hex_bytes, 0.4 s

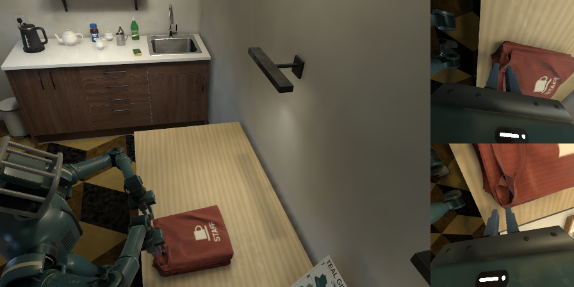R -183 1162 715, 22 97 5, 95 -22 23, 16. L -251 1161 915, 21 98 4, 95 -21 23, 15. Base. Camera 1318, 3 62 78, 100 -5 0

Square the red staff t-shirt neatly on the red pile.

7F68277EB8118077FDD437FE8247E58117F47FED5B800800800
